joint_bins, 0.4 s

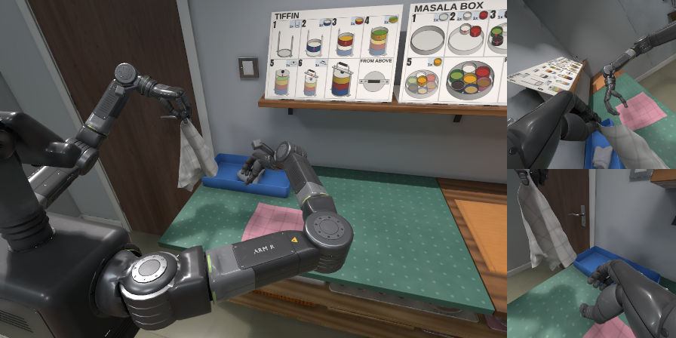R joints 92 59 -80 87 123 -52 2, 559 -211 971, -19 58 -79, 90 42 9, 40, tips 15 19 124, 21 74 125, 4 74 125, -12 75 121, -28 77 109. L joints 98 12 -38 56 99 -87 -37, 580 -3 1168, 4 -39 -92, -9 92 -39, 0, tips 17 -46 123, 26 -50 126, 4 -43 123, -12 -47 122, -27 -49 109. Torso joints 218. Base. Camera -157 -491 1509, 79 28 -55, 29 -96 -7

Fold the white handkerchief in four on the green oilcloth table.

128 128 128 128 128 128 128 106 128 128 128 128 128 128 128 128 128 128 128 128 128 128 128 128 128 128 129 128 128 128 0 128 128 128 128 128 128 128 128 128 128 128 128 128 128 128 128 128 128 128
